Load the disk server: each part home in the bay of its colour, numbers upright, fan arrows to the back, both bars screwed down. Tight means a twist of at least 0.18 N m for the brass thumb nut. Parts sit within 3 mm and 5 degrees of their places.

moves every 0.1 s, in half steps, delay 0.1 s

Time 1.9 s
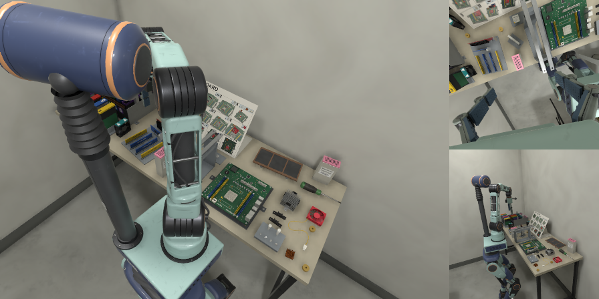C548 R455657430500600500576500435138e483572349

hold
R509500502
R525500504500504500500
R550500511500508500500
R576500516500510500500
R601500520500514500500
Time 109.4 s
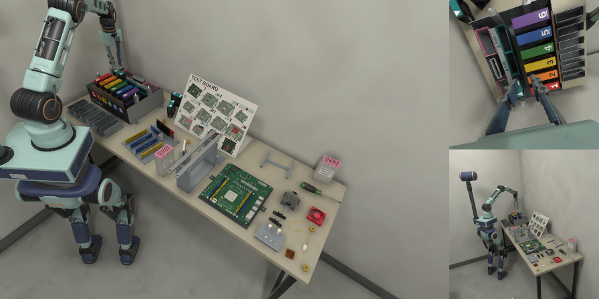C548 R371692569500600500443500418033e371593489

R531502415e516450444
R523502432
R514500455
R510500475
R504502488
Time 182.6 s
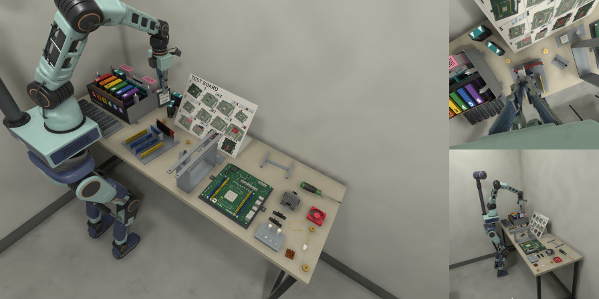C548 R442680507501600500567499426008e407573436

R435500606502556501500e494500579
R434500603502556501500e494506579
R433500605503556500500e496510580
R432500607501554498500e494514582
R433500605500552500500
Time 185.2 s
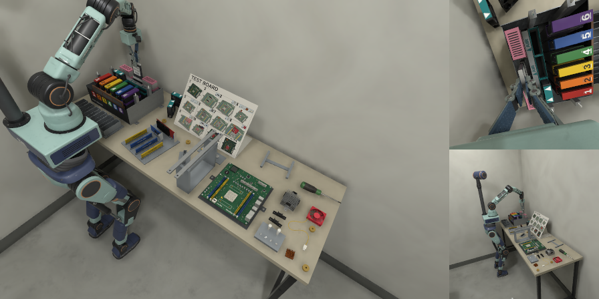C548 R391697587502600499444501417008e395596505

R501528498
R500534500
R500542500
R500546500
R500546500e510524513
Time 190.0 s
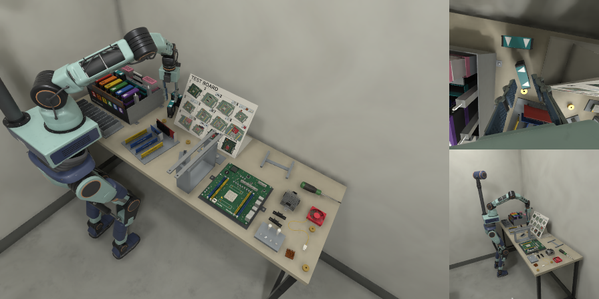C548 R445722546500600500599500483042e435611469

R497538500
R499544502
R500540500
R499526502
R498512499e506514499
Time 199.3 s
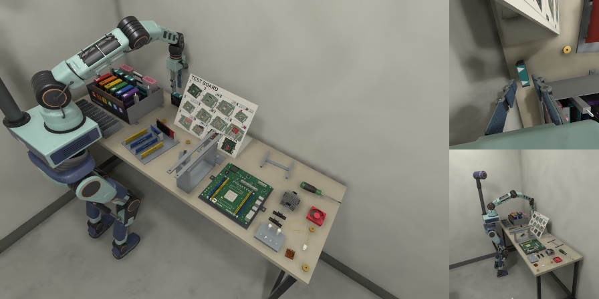C548 R451719568499600499450499413042e422613494

R499512502
hold
hold
R500500500
hold
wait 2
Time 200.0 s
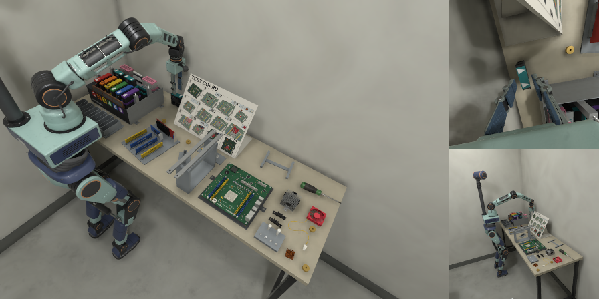C548 R451722568500600500450500414042e423614494

R499512502
R499526502
R499540502
R502544501
R502538501
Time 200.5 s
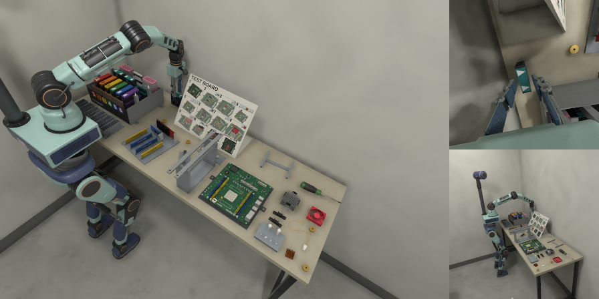C548 R451728568500600499450499414042e423617496

R500524500
R498512499
Re507506495
hold
R501500498502502501472
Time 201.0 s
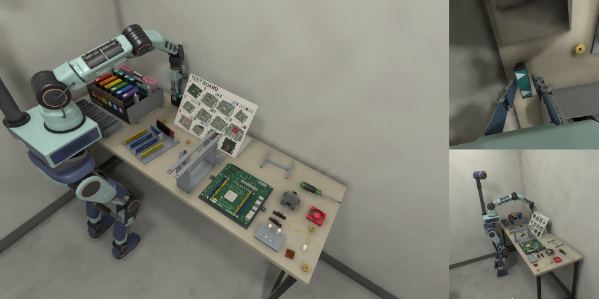C548 R451733569500600500450500413042e424621497

hold
R500498500500500500500
hold
hold
hold
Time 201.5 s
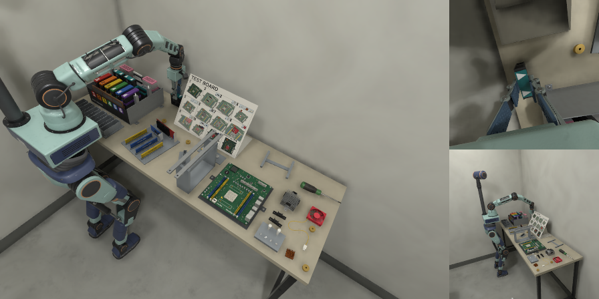C548 R451733568500600500449500414024e424621496

hold
hold
R500486500500496500500
R499470502500490500500
R499448502500472500500
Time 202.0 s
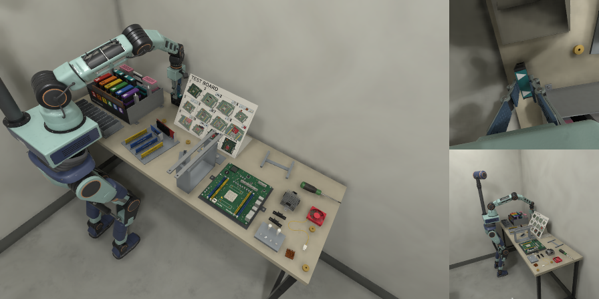C548 R451731568500600500451500413024e424620496

R497434500500454500500
R497426498500442500500
R494426498499436502500
R490430500499434502500e502478481
R490436500499434502500e502482481
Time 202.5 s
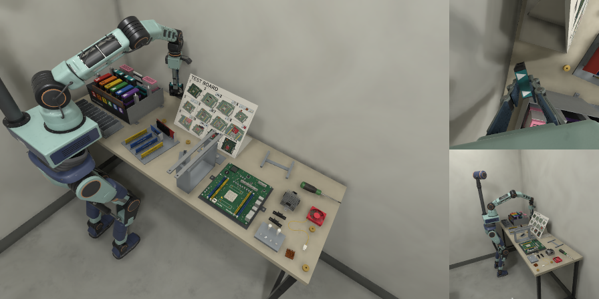C548 R450712568500600500498500400024e423612491

R487438497500432500500e501480483
R486440499500434500500
R481446498500434500500
R477448497499432502500
R472452496499434502500
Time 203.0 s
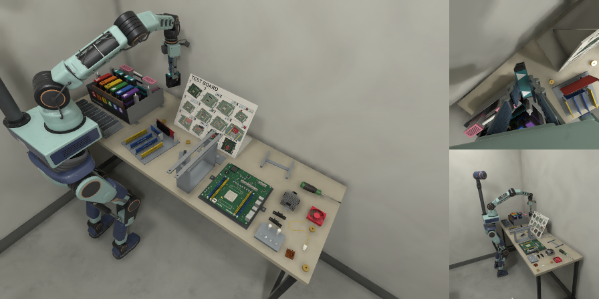C548 R445696568500600500559500419024e423605486

R468452498500434500500e500482484
R462458496500432500500
R458464495499432502500
R454472494499434502500
R449478493500434500500
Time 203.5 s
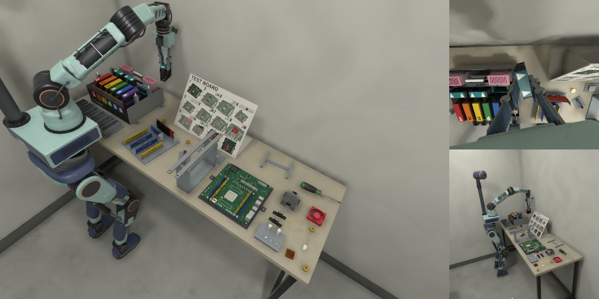C548 R435685567500600499596500470024e422600482

R445486492500434500500e501492486
R442494493500436503500
R439500493500434503500
R437498494500434500500
R431498491500432500500e500498497
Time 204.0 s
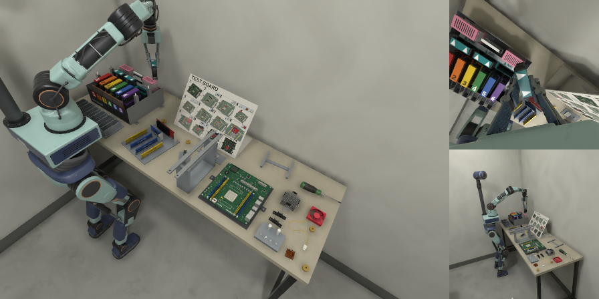C548 R420682565500600500594500533024e422597479

R431502491499434502500e504502498
R433508491499440502500e503504502
R439516493500450500500e503508505
R458530495502464501500e507514508
R478542498500476503500e508520509
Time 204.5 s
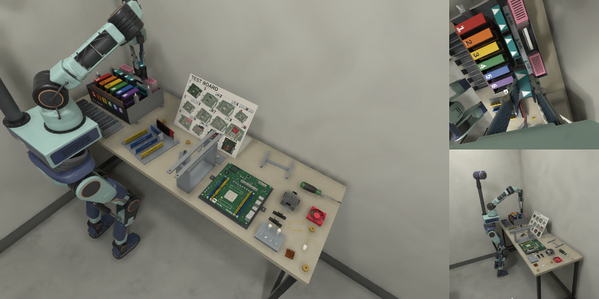C548 R402685562501600500563500578024e422597479

R494538498499488502500e508518509
R498526499
R500512500
hold
hold
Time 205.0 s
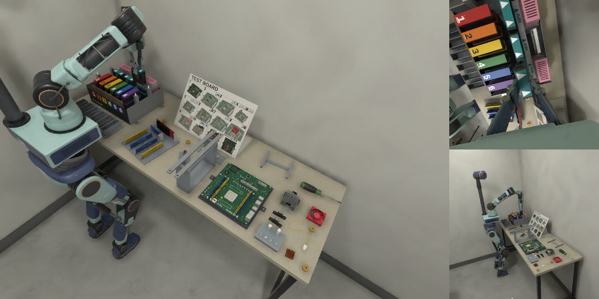C548 R400692562500600499556501583024e424601481

hold
hold
R501510498501500498500
R502522497504500498500
R501538498504500498500
R501548498
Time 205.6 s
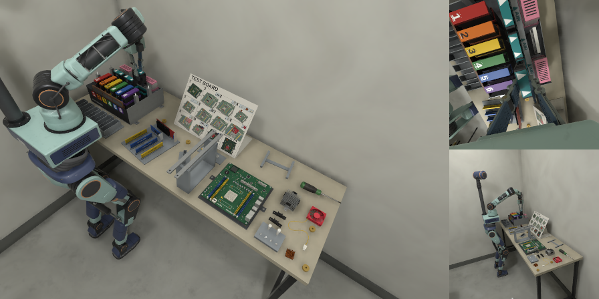C548 R401696562501600501556498583024e424601481

R502544501
R500536500e508520509
R498530499e507520508
R498528499
R500528500
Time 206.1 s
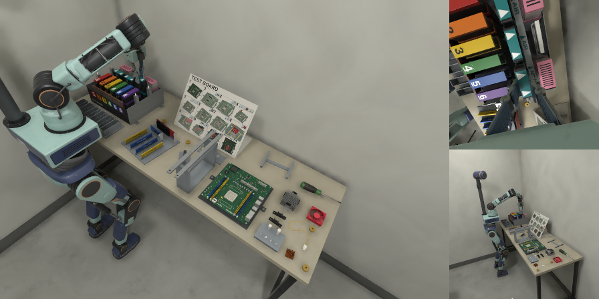C548 R401707562501600501556498583024e426606483

R500528500
R500530500
R500528500
R500526500
R500526500
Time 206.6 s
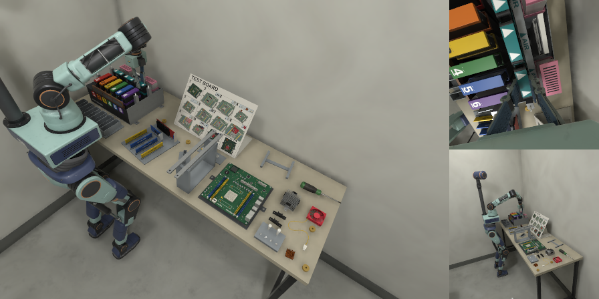C548 R401714562501600501556498583024e426609485

R500530500
R502536501
R502538501
hold
hold
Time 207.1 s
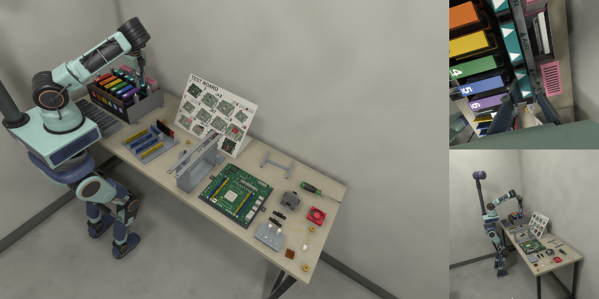C548 R401715562502600501556498583024e426610486

R502526501e507514501
R502514501e507510498
R502506501
R502502501499500502510
R502500501499500502509
hold
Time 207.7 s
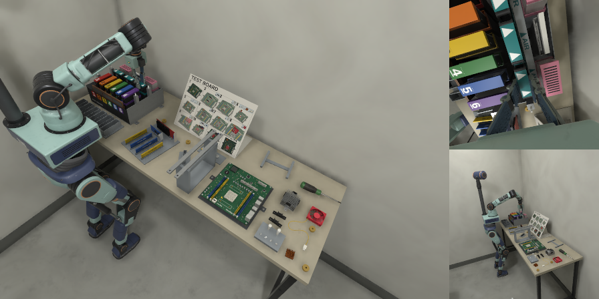C548 R401715562502600501556498583025e426610485

R500498500500500500500
hold
hold
hold
R500486500
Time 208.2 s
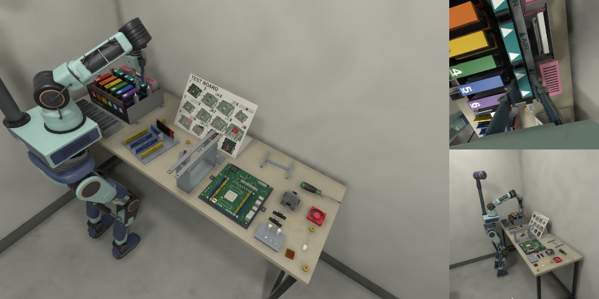C548 R401714562501600501556498583033e426610485

R500468500
R500440497500504500500
R503418492500508500494e492460471
R514408475500514500500e496454454
R526408454500520500500e496444434
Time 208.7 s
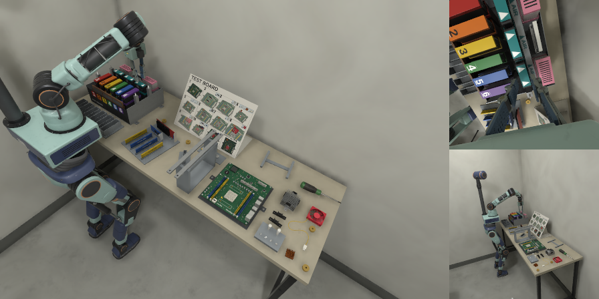C548 R401699561502600501560498580030e425603481

R538426428500524500500e497444414
R550444407499528502500e497448396
R556468396499530502500e495458392
R559482392499532502500e491464391
R558494390499534502500e486470395
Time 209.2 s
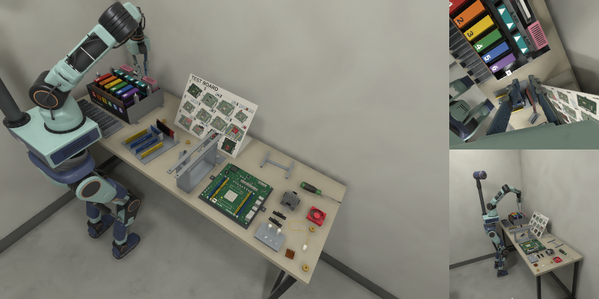C548 R414684538502600502578497562027e424589456

R559498389499536502500e479476400
R558500390499536502500e476480405
R559502392497536500500e469484410
R561502390497538500500e464486416
R559500392499538502500e462490419
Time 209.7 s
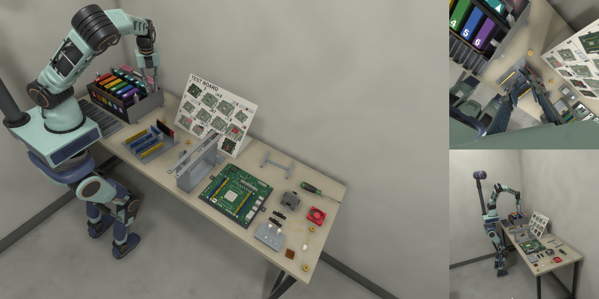C548 R430683507501600501595498532027e417582428

R561500390500538500500e459492425
R559500389497538500500e459496432
R559500389497538500500e462498442
R559500392497538500500e464500449
R561500390498538499500e466502453
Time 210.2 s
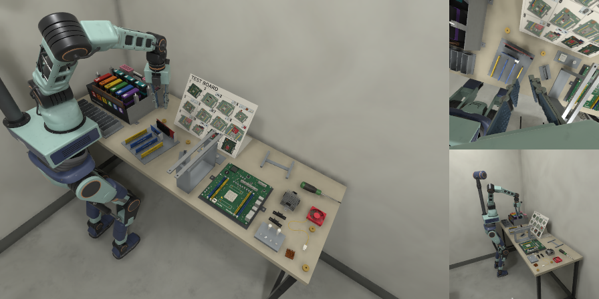C548 R447683477501600501600499496027e406581407

R559502389498536499500
R558500390499534502500
R559502389499534502500
R559506392498530499500e490518467
R559510392498528499500e497524468
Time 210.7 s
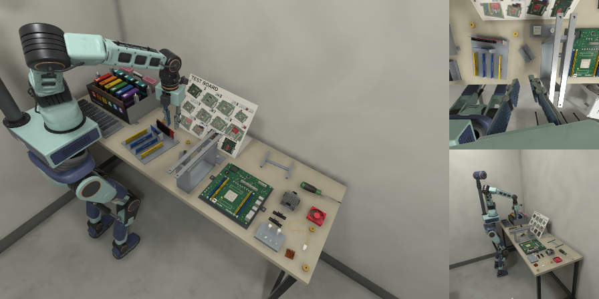C548 R463683447500600501593500463027e399583395

R556518396497526500500e505526471
R549526409497522500500e511528476
R536538434498516499500
R522546459498512499500
R511540483
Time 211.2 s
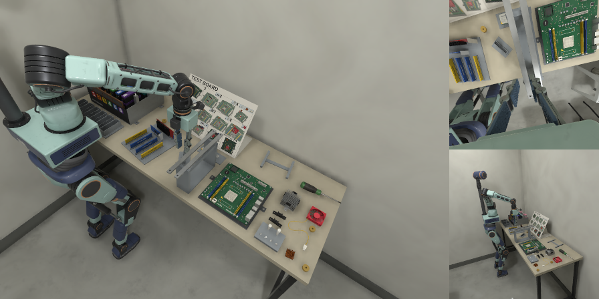C548 R476691423500600501583501445027e401591387

R504528498498502499500
R500512503
R499504502
hold
hold
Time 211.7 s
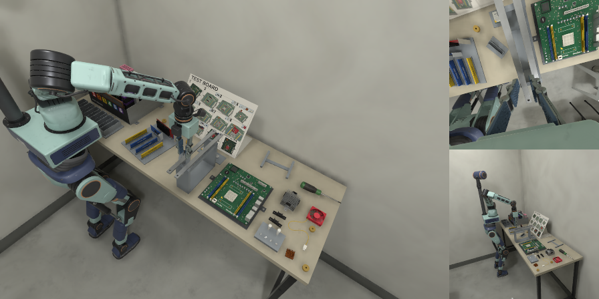C548 R476696422500600500582500443027e403593387

hold
R497506500
R494514501
R492520504
R492524504
R495526503500498500500e503512492
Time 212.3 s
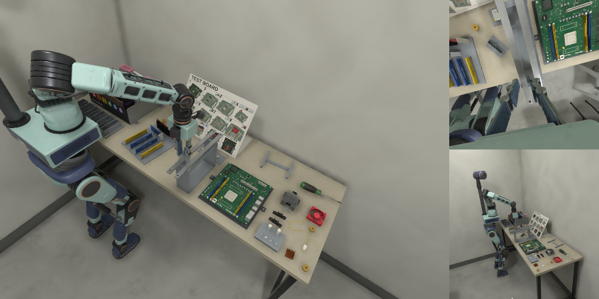C548 R475699422500600500582500443027e403593386

R496526502e506514492
R497522500e507510495
R500516500e505506497
R500510500
hold
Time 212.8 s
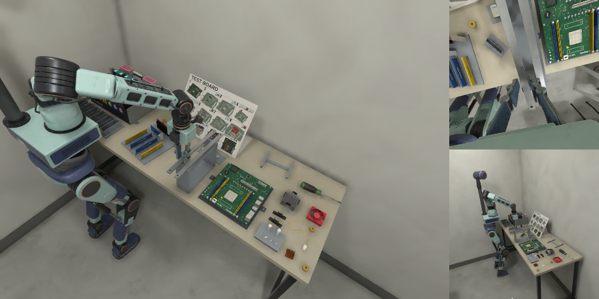C548 R474705422500600500583500444027e405596385

hold
R499500502500500500482
hold
hold
hold
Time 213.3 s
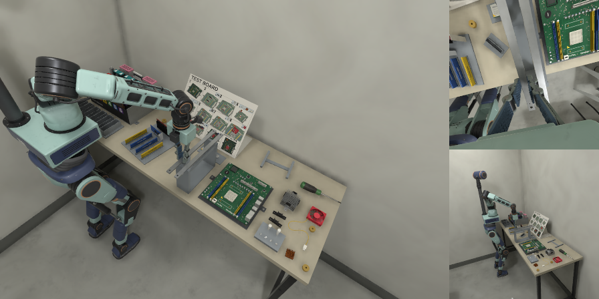C548 R474705422500600500583500444018e405596385

hold
hold
hold
hold
R502486501
R502472501
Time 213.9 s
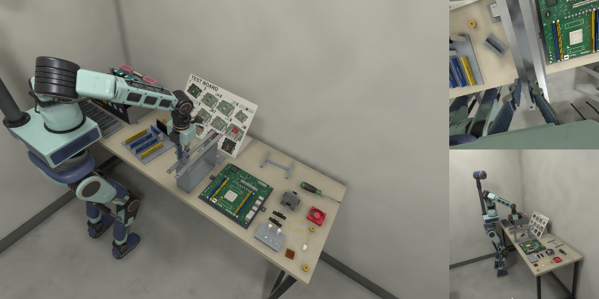C548 R474705422500600500583500444017e405596385

R498468506
R490472515501496498500
R476484540501490498500
R464492566500484500500e498484516
R455498587500480500500e507486521
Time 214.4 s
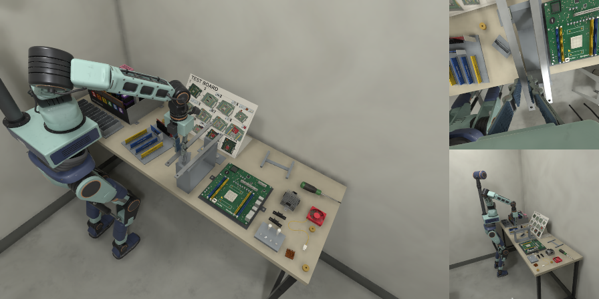C548 R471699429501600500586499448017e402592387

R448500599500474500500e511484529
R445500607502470501500e517486534
R442500610502468501500e520488536
R443498605502466501500e524492537
R444498604502466501500e529496541
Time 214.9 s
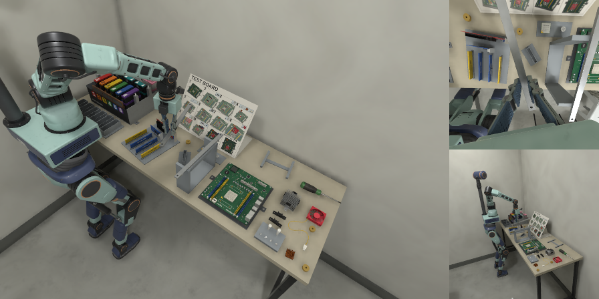C548 R456699457501600499596499473017e406587396

R445498607503464500500e534498544
R442500610503462500500e538502552
R441500608502460501500e541506558
R443500605502460501500e542508563
R443500605502462501500e541510568
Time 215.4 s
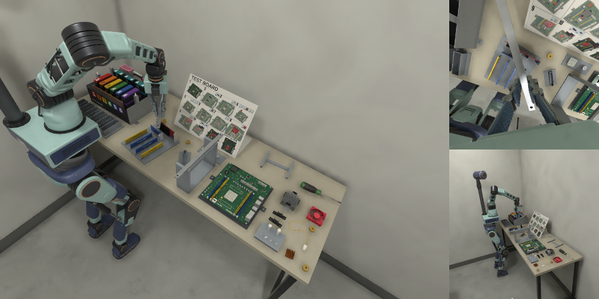C548 R440699486501600499600499509017e416586411

R443500605502462501500e541514575
R446498605502462501500e537518580
R445498607503460500500e532520586
R443500605503462500500e527522589
R442500607502462501500e523524594
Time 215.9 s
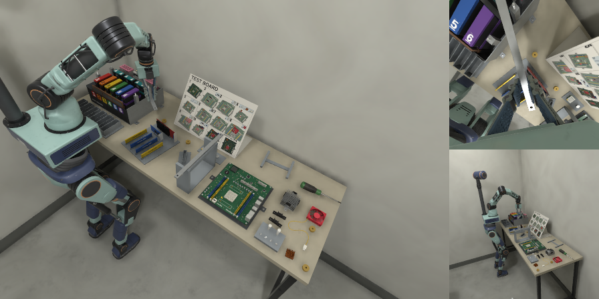C548 R424699515501600499589500545017e426590434

R443500605502464501500e516526596
R443500605502466501500e509528599
R442498607503468500500e501530600
R444500604503470500500e494532595
R446500598503474500500e487530591
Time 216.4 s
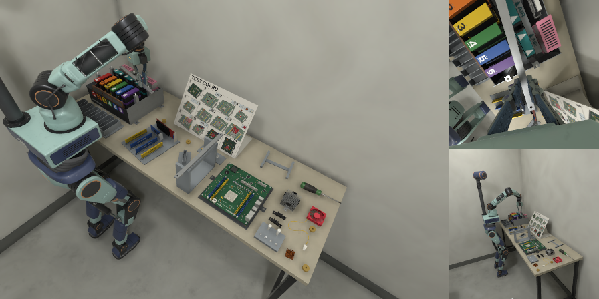C548 R408698544501600499570500572017e430598462

R452502587502478501500e484530582
R463508570502484501500
R475516549503490500500
R486518527503494500500
R495518509
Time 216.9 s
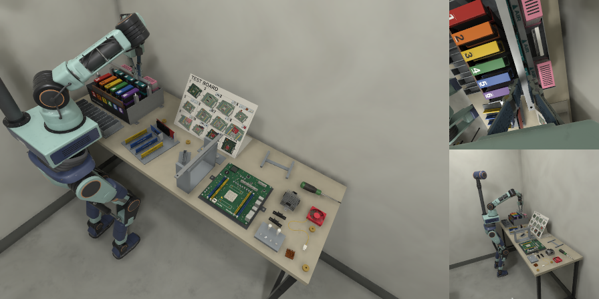C548 R398701564501600499557500582017e425606484

R500510500502498501500
hold
R500498500502500501500
hold
hold
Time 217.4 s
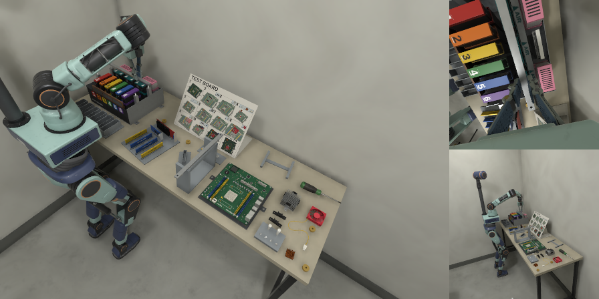C548 R398703564501600500556500583017e425607485

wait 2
R500504497
R500508497
R501510498
R500510500
R500510500
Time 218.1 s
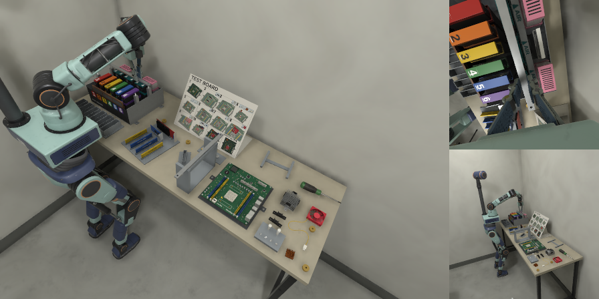C548 R398705564501600500556500583017e426608485

R501512498
R501514498
R501514498497498498500
R500514500
R499512502
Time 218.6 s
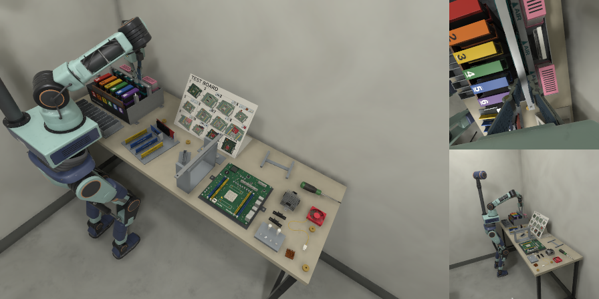C548 R398708564499600500556500583017e426609485

hold
hold
hold
R500504500502500501510
R500504500502500501509
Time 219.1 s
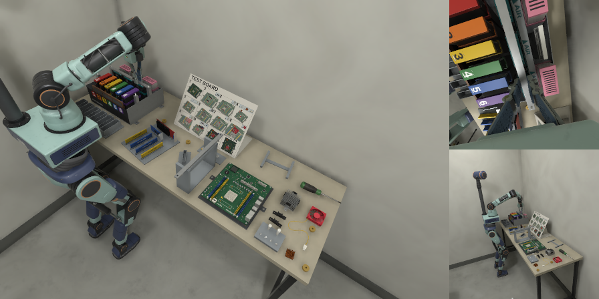C548 R398709564501600499556500583017e425609487

hold
hold
hold
hold
R500484500e502498494
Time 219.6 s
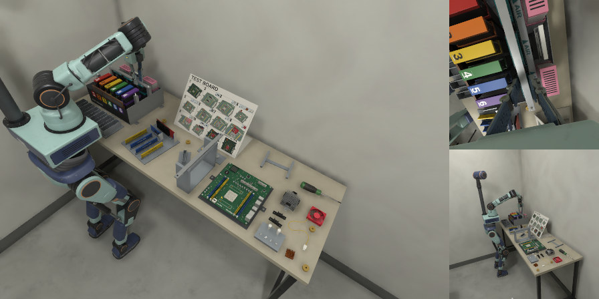C548 R398710564501600500556500583026e426610487

R501464498500502500500e501490488
R506444492500506500500
R512432479500510500500
R527440453500516500500
R542458426499520502500e513460419
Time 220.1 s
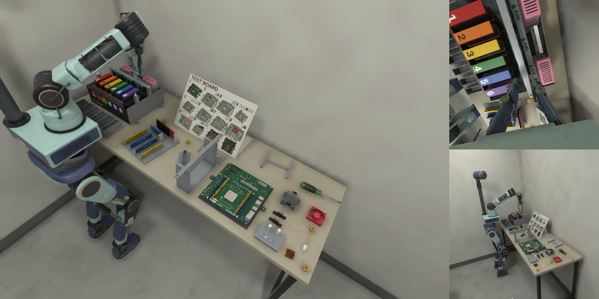C548 R400697560501600500560499580026e425604482

R554480405499526502500e519468401
R561494396500528500500e515468393
R563500390500530500500e505468390
R565500388499534502500e497472391
R563500390499536502500e489476395
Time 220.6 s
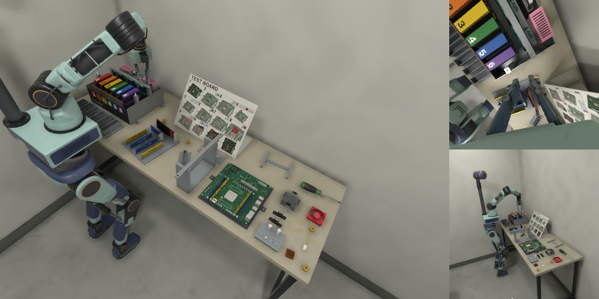C548 R416693533501600501579499561026e429594454

R563500390497536500500e482478397
R563500390497536500500e475482402
R565500388497538500500e468484404
R565500388500540500500e463486410
R563500390500540500500e461490416
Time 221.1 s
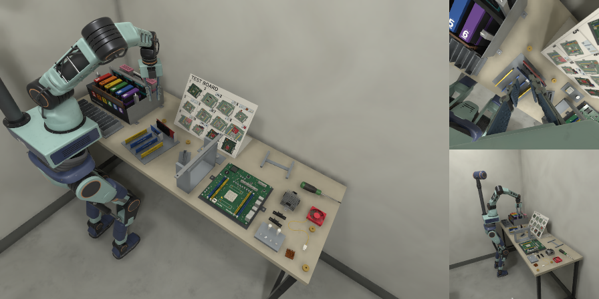C548 R433693503500600500595500530026e423588425

R565500388497538500500e459492425
R565502388497538500500e461496434
R562502391498538499500e463498440
R563500390498538499500e463502446
R565500388498538499500e467504451
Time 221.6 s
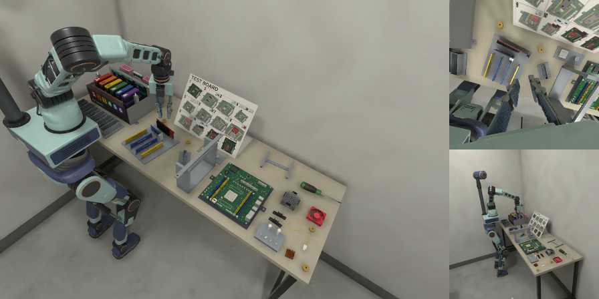C548 R451693472500600501600500493026e412587404

R563500390498536499500e472508458
R563500390498534499500
R563502390500532500500
R565502388499530502500e492520468
R562500391497528500500e497522472
